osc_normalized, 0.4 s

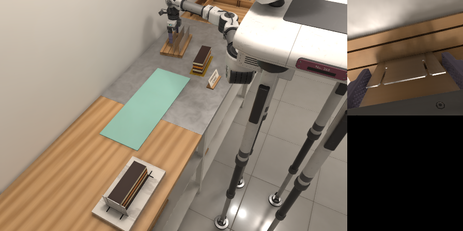R 767 -393 65, 0 0 -100, 19 -98 0, 110. Base. Camera 46 905 984, 33 -58 -74, -88 -47 -2

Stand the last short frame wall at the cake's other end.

[0.001, 0.003, -0.031, 0.000, 0.000, 0.000, -0.87, 0.000, 0.000, 0.000]
